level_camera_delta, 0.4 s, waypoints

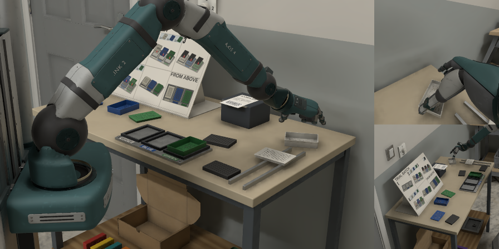R 334 509 1385, 14 74 66, 98 -1 -21, 72, tips 15 -12 123, 15 106 124, 6 43 74. Base. Camera 581, 0 35 94, 100 0 0

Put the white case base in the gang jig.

R502550500501501500501t500500500i501500500m500500499 B500500500
